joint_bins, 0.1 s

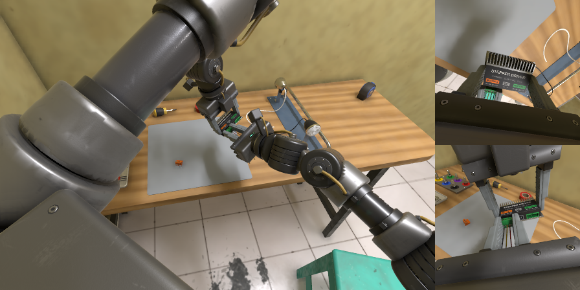R joints 59 -7 -73 74 -24 -19 -141, 550 292 147, 30 88 -36, 93 -19 32, 19. L joints 118 -11 135 104 56 1 81, 581 324 148, 29 -17 -94, 93 -18 32, 74. Torso joints 717. Camera 117 45 611, 57 39 -72, 56 -83 0

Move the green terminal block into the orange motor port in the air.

128 128 128 128 128 128 129 0 128 128 128 128 128 128 128 150 128
